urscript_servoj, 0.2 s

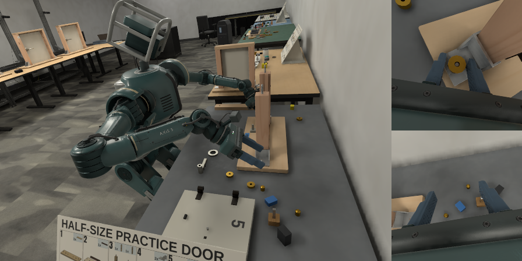R joints 106 77 -104 124 50 -52 57, 525 -309 951, 81 7 -58, 9 -100 1, 75. L joints 30 67 -39 105 77 -44 -11, 519 297 786, 57 -42 -71, -59 -81 0, 37. Torso joints 282. Base. Camera 568 -900 1378, -32 82 -48, 95 29 -14
servoj([1.8494, 1.3490, -1.8215, 2.1688, 0.8739, -0.9045, 0.9957]) # right
rq_move(82) # right
servoj([0.5173, 1.1748, -0.6818, 1.8335, 1.3513, -0.7711, -0.2004]) # left
rq_move(170) # left
set_torso([0.282])
set_base([0.000, 0.000, 0.0000])

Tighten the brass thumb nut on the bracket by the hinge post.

servoj([1.8490, 1.3487, -1.8218, 2.1690, 0.8728, -0.9045, 0.9965]) # right
servoj([0.3842, 1.0997, -0.5495, 1.9665, 0.8934, -0.8742, 0.3438]) # left
set_base([0.000, 0.000, 0.0001])
